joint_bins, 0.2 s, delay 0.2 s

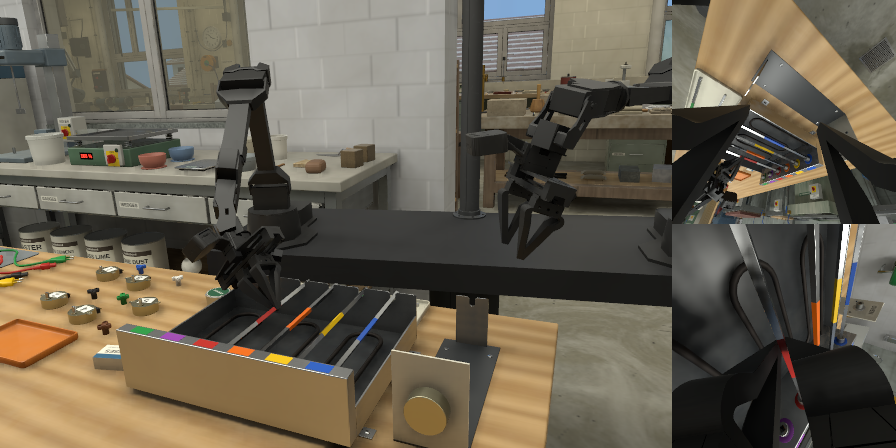R joints 12 20 114 79 30 -39, 521 -273 881, 46 59 -66, 9 71 69, 5. L joints 37 34 55 12 75 -38, 493 94 993, 10 -33 -94, 96 29 1, 65. Camera 1230 69 1239, -91 -29 -28, -29 96 -5

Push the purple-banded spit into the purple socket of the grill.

128 128 128 128 128 128 65 128 128 128 128 128 128 251
